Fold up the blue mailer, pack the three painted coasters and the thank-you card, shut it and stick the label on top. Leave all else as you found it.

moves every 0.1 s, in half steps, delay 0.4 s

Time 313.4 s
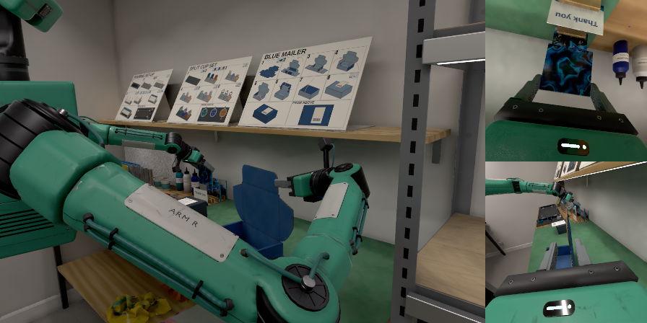C511 R526555461445516582583499556034e512562336 L455577616553565555427500569095e338524562

L517492424
L528490389500502500500e514504502
L531490377498504500500e520498504
L531492377496504501500
L531494379496504503500
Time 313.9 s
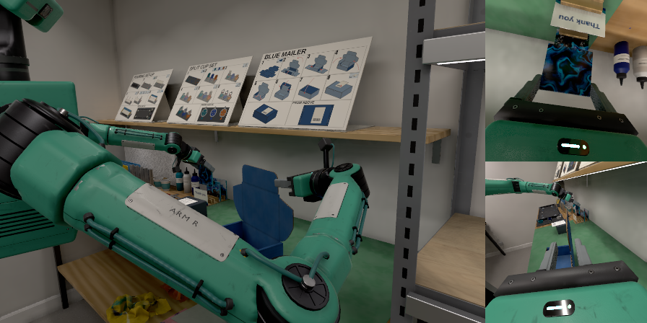C511 R526555462445516582583499556034e512562336 L456577612552565555427500569095e338524562

L531494381496504503500
L529496379495506505500
L527496376495506507500e560510503
L527498376493506507500e568504502
L527500378493508507500e575506499
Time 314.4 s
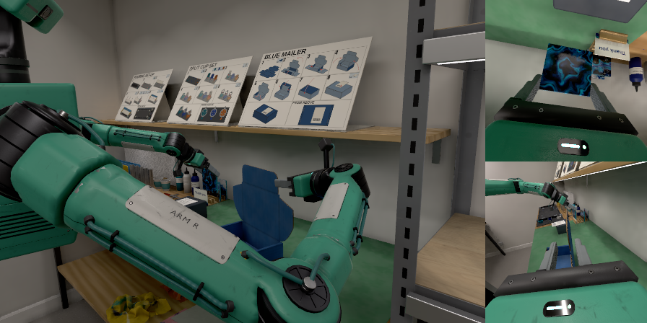C511 R526555461445516582583499556034e512562336 L465576580553567552429501571095e343525563

L525500380493508509500e579512496
L523498378491508511500e586510492
L521498376488510513500e588506489
L514502383486512518500e582506486
L509504394483512524500e579502483
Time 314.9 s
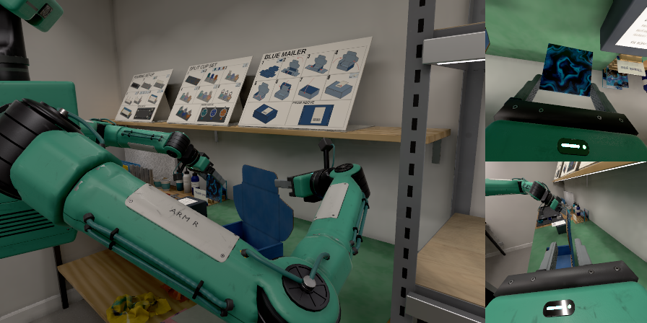C511 R526555461445516582583499556034e512562336 L472576548551573545434500575095e359527563

L508508402481512526500e579498480
L513508407480512528500
L526512406481508526500
L544518403483504524500
L557530398485502522500e610518441
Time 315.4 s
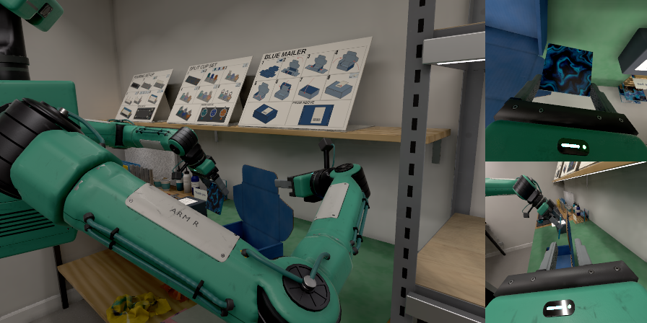C511 R526555461445516582583499556034e512562336 L477577517541586530441499581095e381529560

L560538403488500519500
L551556414488500515500
L535578428490500513500
L518582452493500509500
L504570480
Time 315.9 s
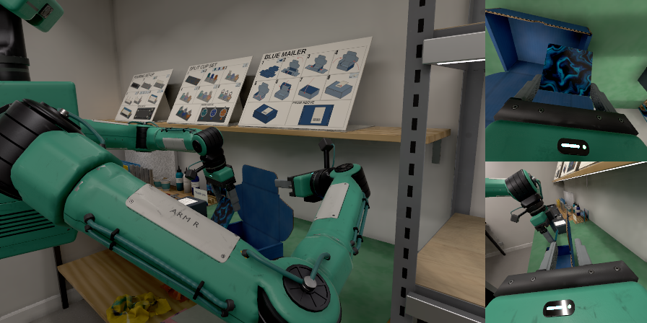C511 R526555461445515582583499556034e512562336 L489583491521597514446500584095e407531549

L504556502e499524492
L512550514
L518546514
L516548514
L515544512
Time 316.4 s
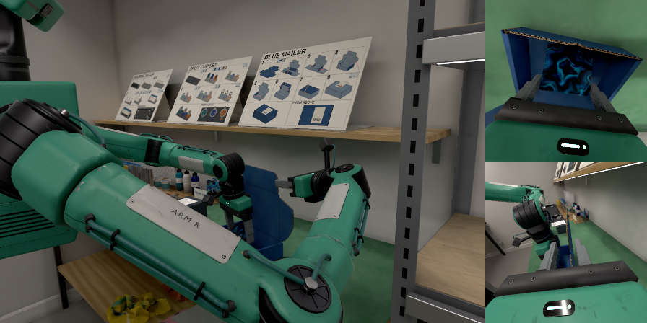C511 R526555461445515582583499556034e512562336 L496602477512599508446500584095e421542536

L509544509
L505534507
L500516504
L498502502
hold
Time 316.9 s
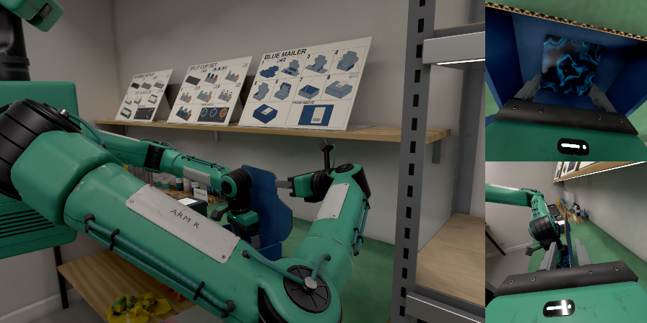C511 R526555461445515582583499556034e512562336 L501614481511599508446500584095e422547533

hold
L498502502500502500515
hold
hold
hold
L498472502
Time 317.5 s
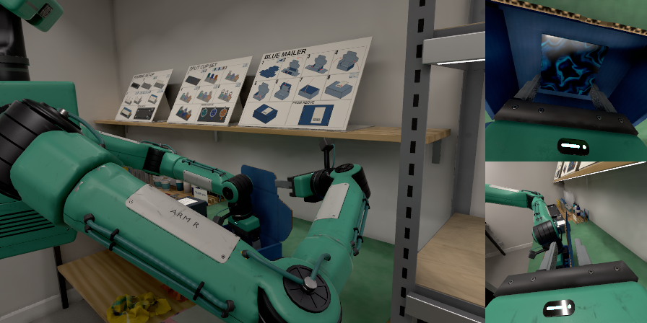C511 R526555461445515582583499556034e512562336 L501617481511599508446500584095e422549532

L496420501e504460515
L490380503500500496500e503442523
L477372507503500494500e494436530
L459384525505500491500
L439408553508500487500
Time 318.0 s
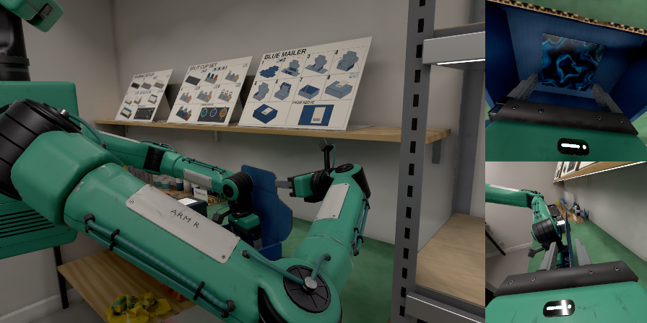C511 R526555461445515582583499556034e512562336 L501613481511599508446500584110e422549533

L426432580510500483500
L422450595512498481500
L429464600515498480500e389474563
L446476598517496476500e395480550
L464482596519492474500e407488537
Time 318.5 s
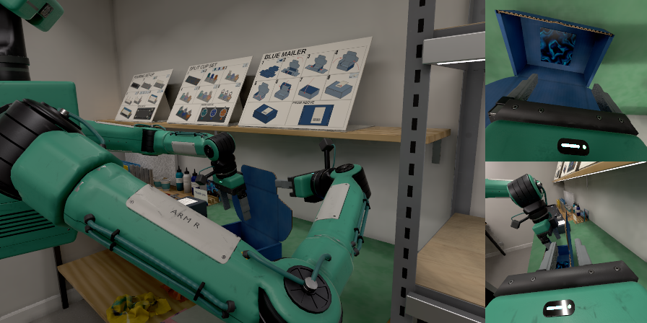C511 R526555461445515582583499556034e512562336 L491584489520597512446500584110e415534544

L478486594520488472500
L488490599519486474500
L489494609519486476500
L485496619517488480500e415498516
L476500626514490484500e414492512
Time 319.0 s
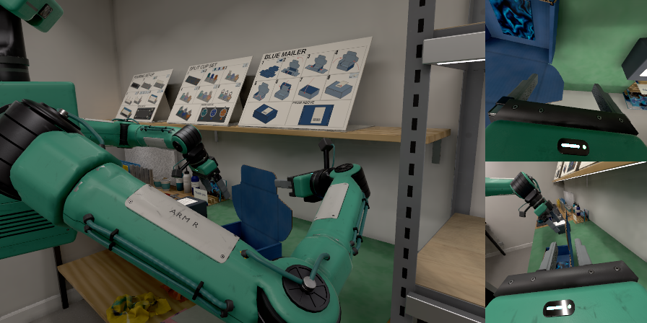C511 R526555461445516582583499556034e512562336 L477577515540587528443500582110e387528559

L472502628512492487500e414494508
L470506625509494489500e421498502
L470510625509492489500e432496500
L470514625509492491500e440496499
L471516623507494493500e452500496
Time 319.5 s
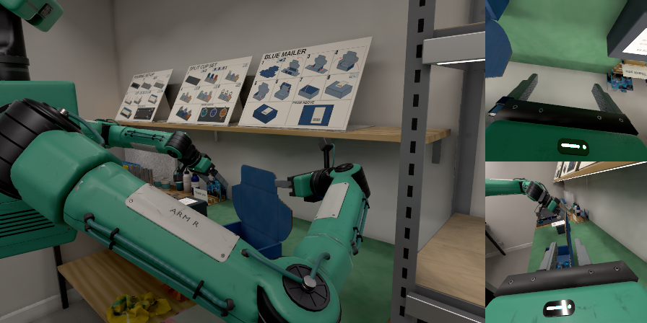C511 R526555461445516582583499556034e512562336 L473576547551573545434500575110e364528563

L469518623507496493500e460502495
L467520623505496495500e468498496
L467524623504496497500e478498497
L469526621504496497500
L467528621
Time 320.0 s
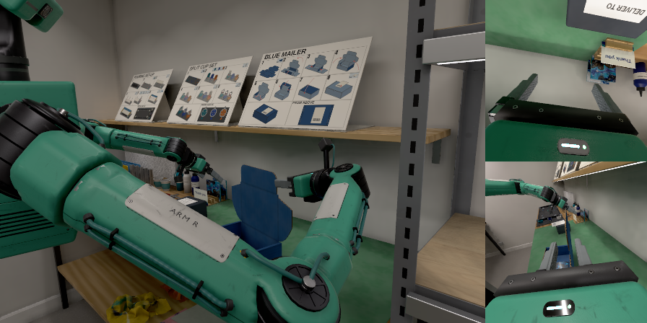C511 R526555461445516582583499556034e512562336 L465580581554565553430501571110e346527563

L475522592
L487508541
L497500506502500500500
hold
L500496496
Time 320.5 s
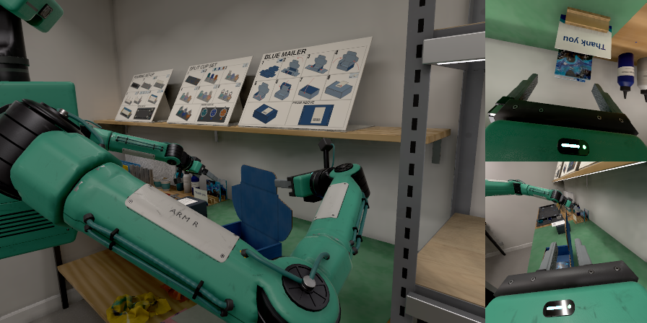C511 R526555461445516582583499556034e512562336 L457587611554562556428500569110e340527562

hold
hold
L500496496
hold
hold
L498496498
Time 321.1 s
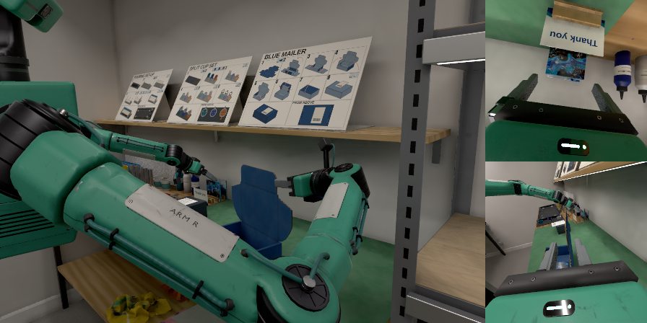C511 R526555461445516582583499556034e512562336 L456588617554562557428500569110e340527562

hold
L502500500
L515514512498500502500
L527532525
L531542530498500502500
L527542525498500504500e556514503
L516526516498500502500
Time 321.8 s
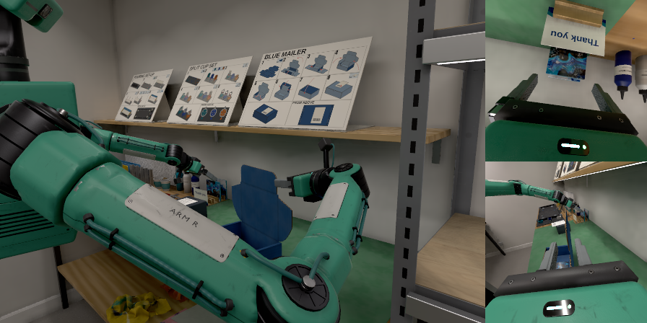C511 R526555461445516582583499556034e512562336 L457589617554562557428500569110e340527562

L505506505
L498500498
hold
hold
L500498498500500500476
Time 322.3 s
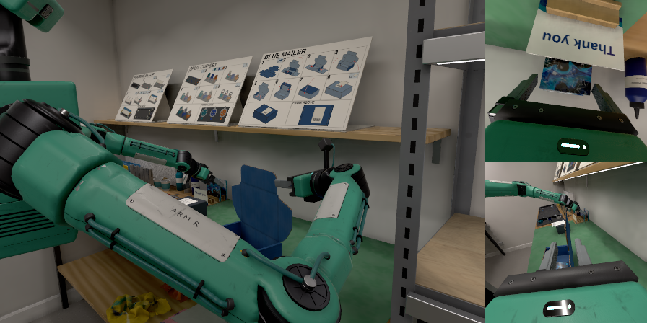C511 R526555462445516582583499556034e512562336 L463598624553564555428500569110e352531563

hold
hold
hold
L498494498
L498480498
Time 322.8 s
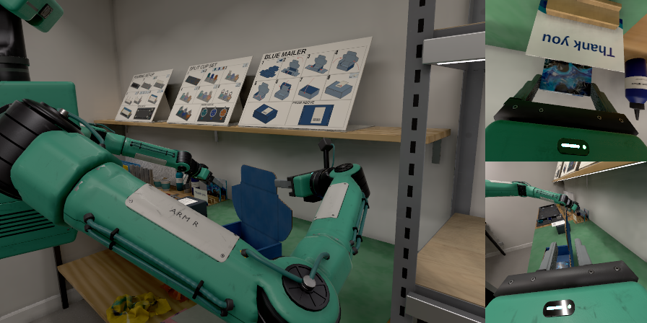C511 R526555461445516582583499556034e512562336 L463598624553564555428500569095e352531563

L498462498
L495436493
L490414487
L473414473
L461430459
L469460470
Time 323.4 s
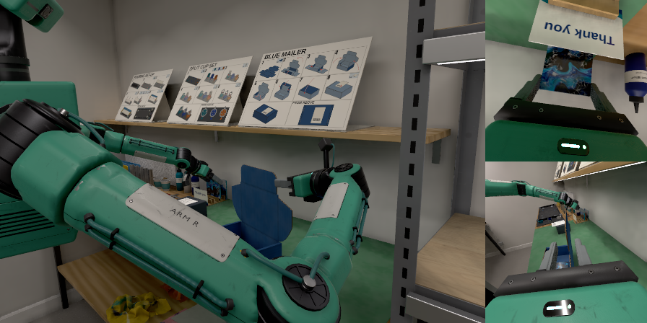C511 R526555461445516582583499556034e512562336 L463593624553564555428500569095e351530563

L489486489
hold
hold
hold
hold
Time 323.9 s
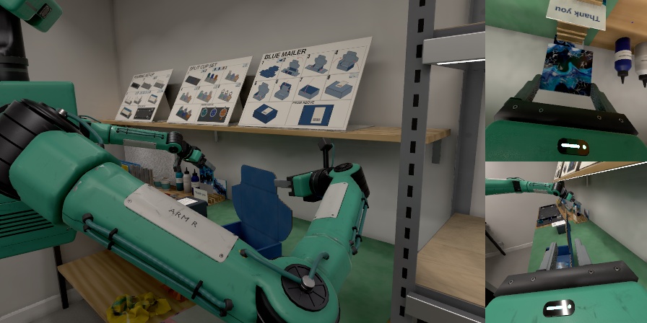C511 R526554461445516582583498556034e512562336 L456577617553564555428500569095e340523562

L497494496
hold
L498496498
Le504496500
hold
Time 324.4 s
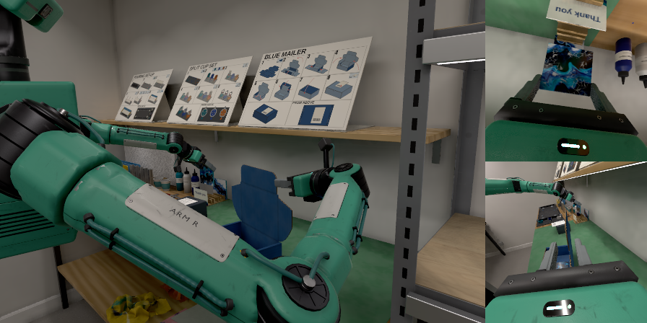C511 R526555461445516582583499556034e512562336 L457577617553564555428500569095e340523562

hold
L509496447
L519492398
L523488376500502500500e514502502
L525490376498504502500e518496504
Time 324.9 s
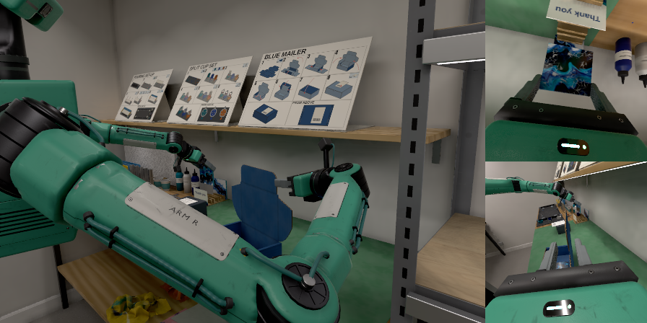C511 R526555461445516582583499556034e512561336 L457577617553564555428500569095e340522562

L525494378496504503500
L525496378496504503500
L525494378496504503500
L523496376495506505500
L523496378493506507500e562502504
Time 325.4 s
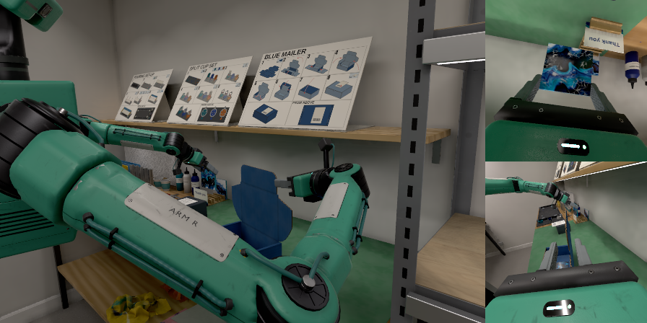C511 R526555461445516582583499556034e512562336 L462576591553565554429500570095e341522562

L523496378493506507500
L523496376493506507500
L521500378493508509500
L521500380491508511500e590504491
L519500379488510515500e590500489
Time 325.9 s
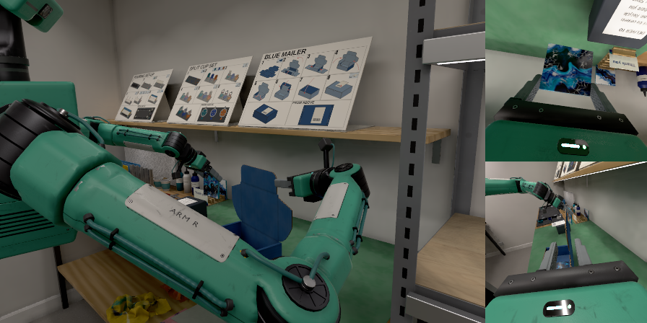C511 R526555461445516582583499556034e512562336 L469575558552571548432500573095e352525564

L514502387485512520500e587502484
L507506394481512524500e581498482
L510506402479512526500
L515508407480510528500
L534514405483506526500
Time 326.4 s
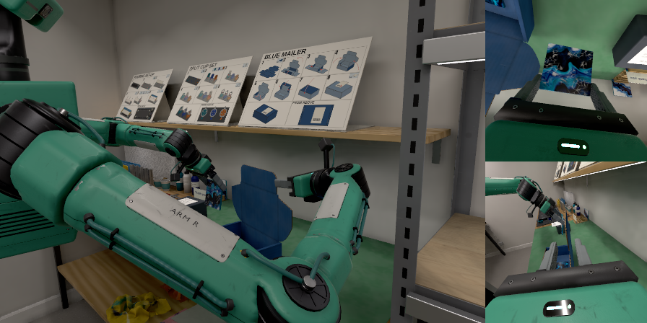C511 R526555461445516582583499556034e512562336 L475576526547580537438500579095e373526562

L550522401483504524500
L560532403485502520500e606520441
L562542407488500517500e599526434
L548560417488500515500e580536435
L533576429488500515500
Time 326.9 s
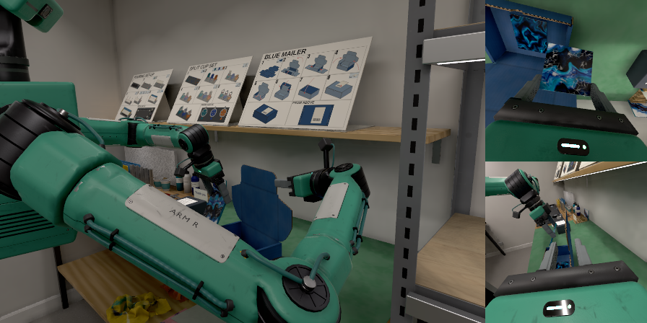C511 R526555461445516582583499556034e512562336 L481579500528594519445500583095e397527555

L517570460
L505560489498500502500
L507550509
L514548516
L518544516
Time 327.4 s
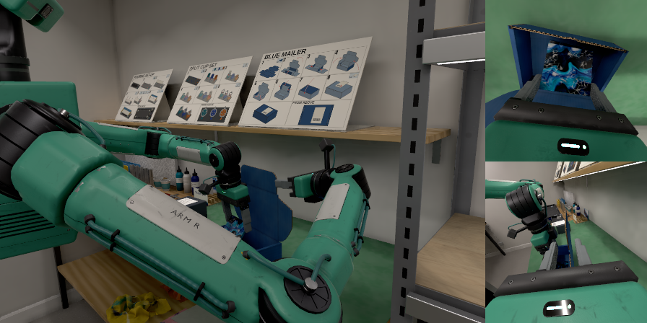C511 R526555461445515582583499556034e512562336 L495595477512599508445500584095e421536539

L516546514
L513544512e503516490
L507542509
L503524504
hold
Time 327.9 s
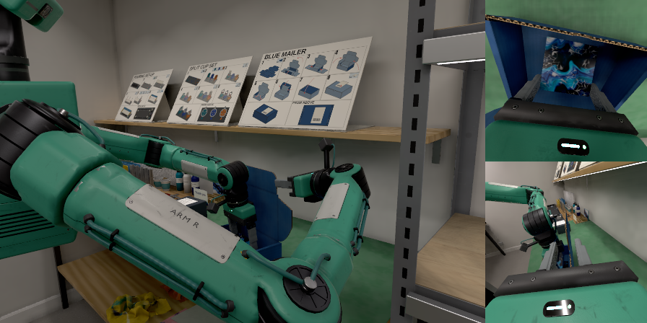C511 R526555461445515582583499556034e512562336 L499608479511599507445500584095e422543535

hold
L498500502500500498514
hold
hold
hold
L496488500
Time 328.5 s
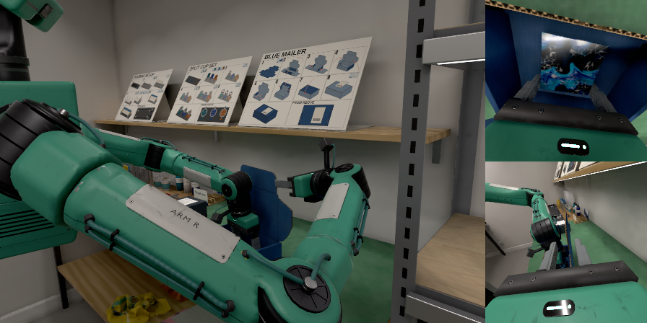C511 R526555461445515582583499556034e512562336 L501615481511599508445500584095e422546533

L496440500
L494390501
L477372509502500496500e492432531
L455382523507500491500
L435404550510500485500
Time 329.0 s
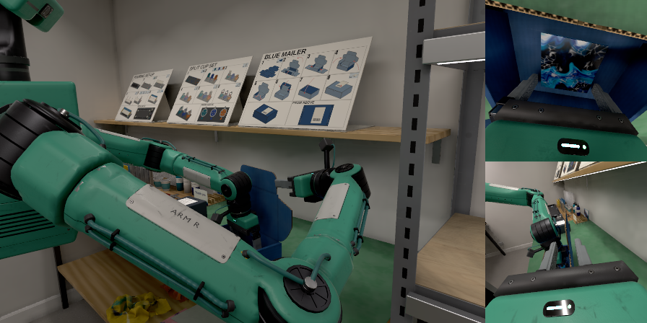C511 R526555461445515582583499556034e512562336 L500615481512599508445500584109e422546534

L424426577510500483500
L420448597512500481500
L423464605515500478500e379474566
L440476610519496474500
L461482608522492472500
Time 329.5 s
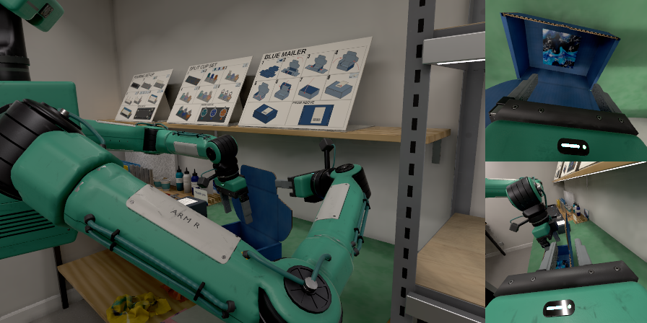C511 R526555461445515582583499556034e512562336 L492586486519597512445500584109e415531544

L477488606522488472500
L489492607520486472500
L502494613521484474500e436502512
L514496619521482474500e451502508
L529496624521482476500e473504503
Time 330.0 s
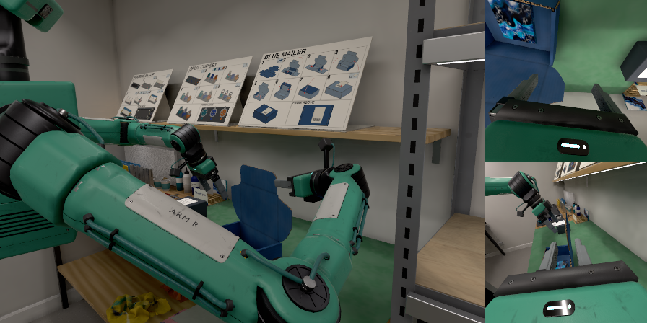C511 R526555461445515582583499556034e512562336 L475576514539588527443500582109e385526560

L535498627518484482500
L524500630512490487500
L504502631507494493500
L487508635504498497500e459494503
L482512633502500496500e459490503
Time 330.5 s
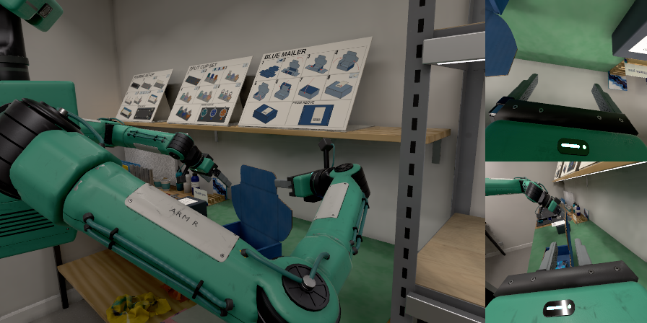C511 R526555461445516582583499556034e512562336 L477575545552570549431500573109e368527563

L476518630e464494502
L470524629502500498500e468498500
L460526626
L453528621
L443532618
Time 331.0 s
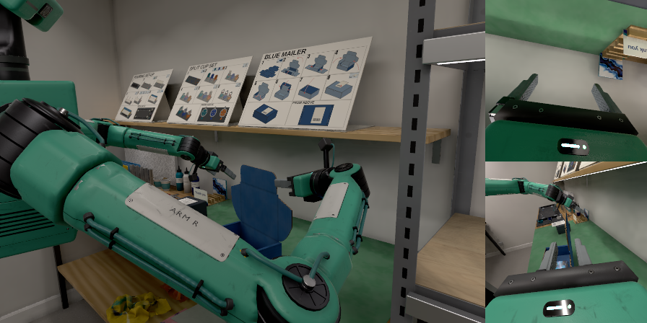C511 R526555461445516582583498556034e512562336 L479577581554563556428500569109e359526563

L442530608
L462518564e494498499
L485502520
hold
hold
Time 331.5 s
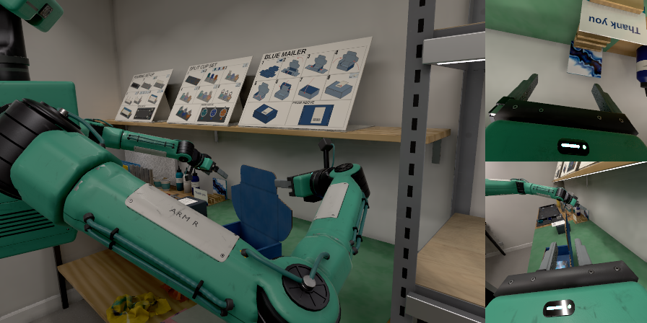C511 R526555461445516582583499556034e512562336 L467585615554562557428500569109e350527563

L500498496
hold
L502500496
L502500496
hold
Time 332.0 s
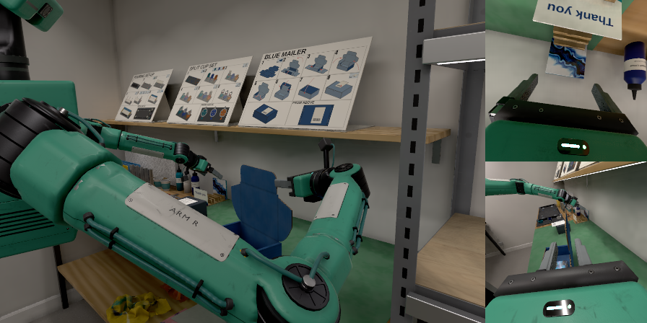C511 R526555461445516582583499556034e512562336 L462588624554562557428500569109e348526563

hold
L514514514500502502500
L529534528498502504500
L533544530496502503500
L527542525498502502500
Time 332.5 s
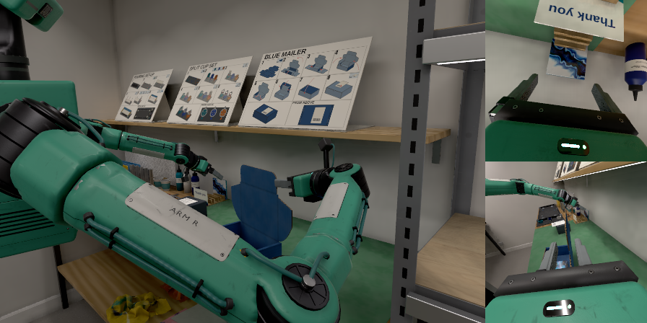C511 R526555461445516582583499556034e512562336 L463588624554562557428500569109e349527563

L516526516
L505508505
L500498498500500500500
hold
L498498498
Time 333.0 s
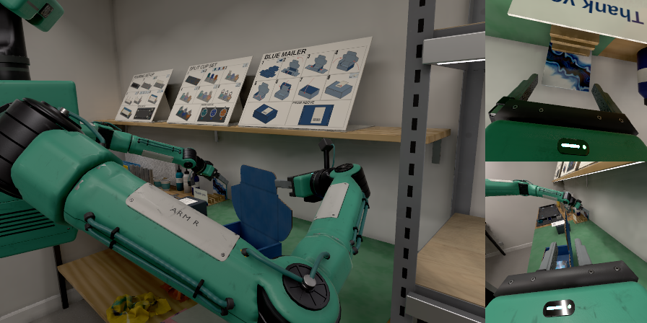C511 R526555462445516582583499556034e512562336 L469597630554564554429500570109e360530563

L498498498500500500477
hold
hold
hold
L498494498
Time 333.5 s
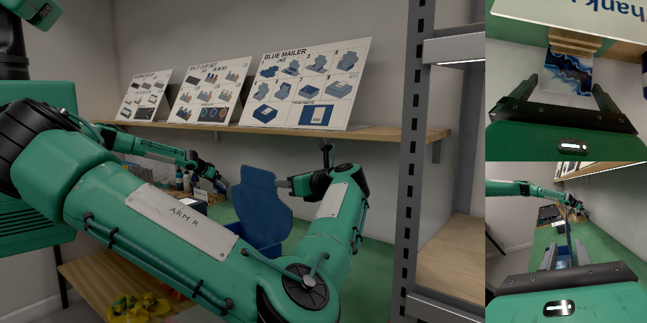C511 R526555461445516582583499556034e512562336 L470598631554564554429500571109e362531563

L498482498
L498462498
L497438496e493470505
L491422489
L475426475
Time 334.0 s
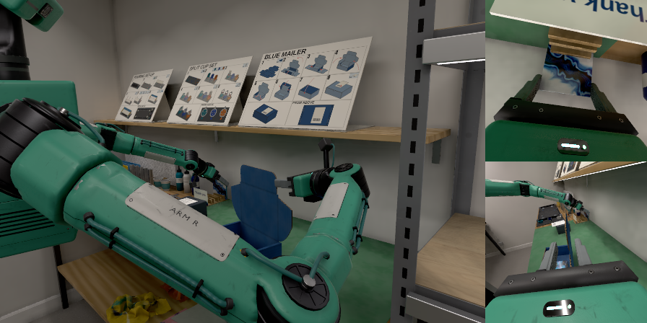C511 R526555461445516582583499556034e512562336 L470598631554564554429500571095e362531563

L459438459
R498498498 L448458449
L446472447
L466486464
L490494487
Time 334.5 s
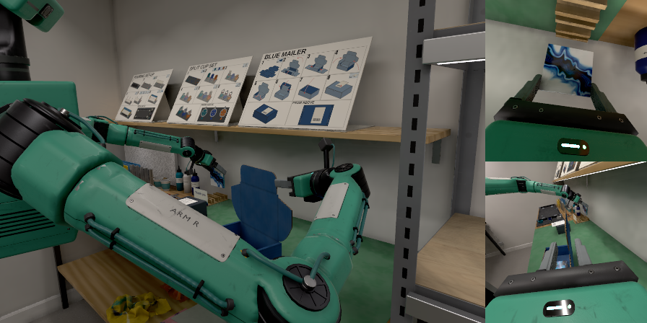C511 R526555461445516582583499556034e512562336 L467582628554564554429500570095e355524564

hold
L500498498
L501496490
L522494452e518500502
L549494411e534504504
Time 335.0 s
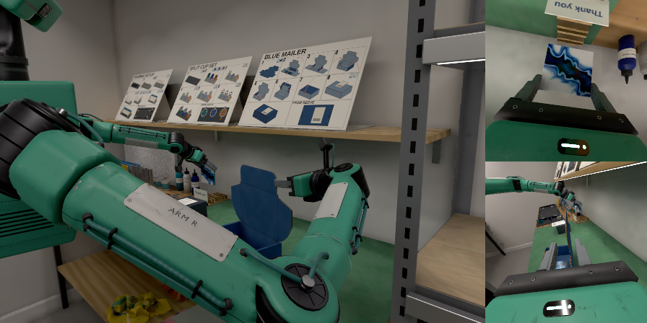C511 R526555461445516582583499556034e512562336 L458577619554564554429500571095e342521563

L560494389e544504505
L556494386
L549492383
L540494384
L535496379e552508500
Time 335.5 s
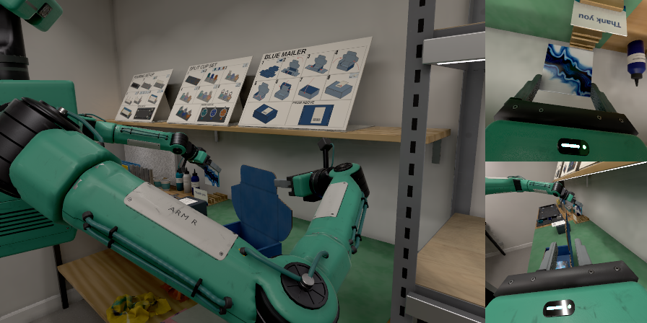C511 R526555461445516582583499556034e512561336 L465577607554564554429500570095e345521563

L533494377e557510499
L527494376e559510497
L515496377e559510495
L493496380493506505500e539502497
L472498380488512513500
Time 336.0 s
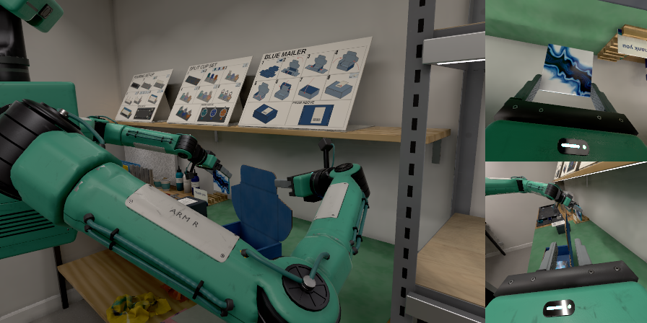C511 R526555461445516582583499556034e512562336 L477576576554564554429500570095e357524564

L464498381484514518500
L468498381481514522500
L484502383479514526500e555490493
L498506389478514528500e572490487
L509508392478512530500e585496480
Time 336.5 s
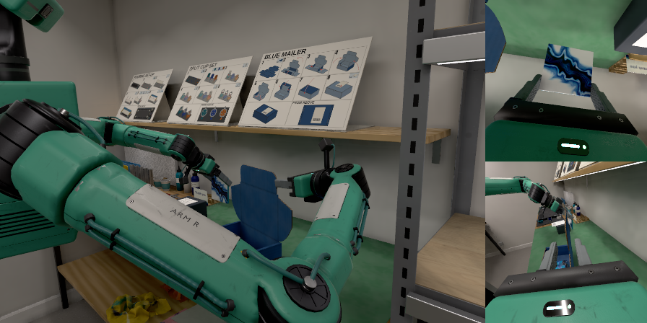C511 R526555461445516582583499556034e512562336 L477576543553570548433500574095e368525563

L519510394478510530500e594502473
L537512394481508526500e608508461
L551518393483504524500e615510452
L561528399483502522500e614520439
L566540405486502518500e605526434
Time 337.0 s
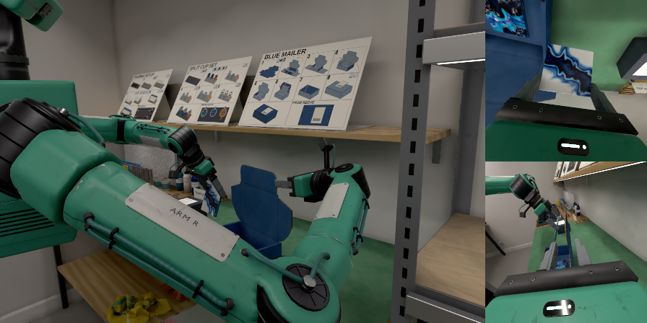C511 R526555461445516582583499556034e512561336 L475577513537589527442500582095e383524560

L557556412488500517500
L542566421488500517500
L522564450
L506558487498500502500
L507550509
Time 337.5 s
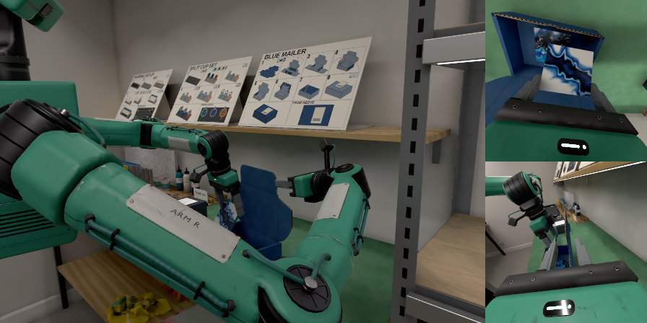C511 R526555461445515582583499556034e512562336 L491586486518598512445500583095e413528546

L516548516
L520544515
L517546512e505516489
L511544509
L505540509
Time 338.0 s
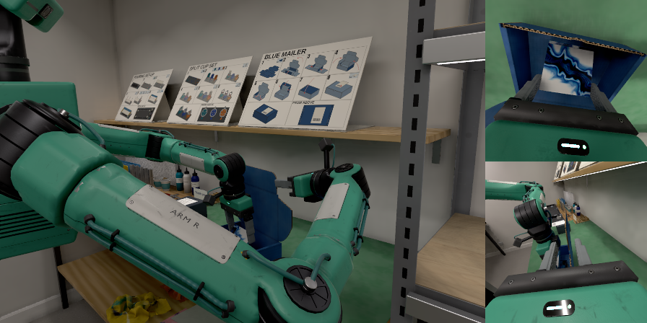C511 R526555461445516582583498556034e512562336 L497601478512599508445500583095e423538537

L501526506
L500510504
hold
hold
L498502502500500498514
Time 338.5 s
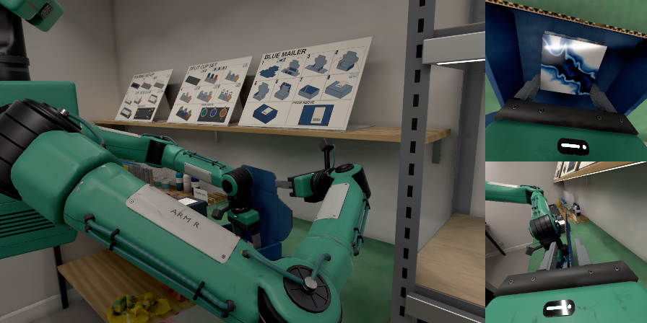C511 R526555461445515582583499556034e512562336 L501613481511599508445500583095e424542534

hold
hold
hold
L498488500
L496444500
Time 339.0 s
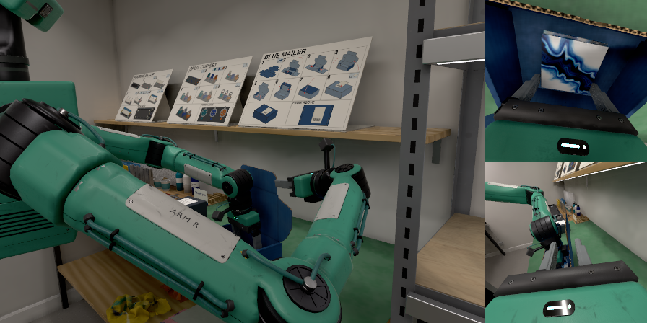C511 R526555461445515582583499556034e512562336 L501614481511599508444500583109e423543534

L492396501
L475380509502500496500e488438531
L453390520505500491500e471438543
L436410547510500487500
L425430569512500483500
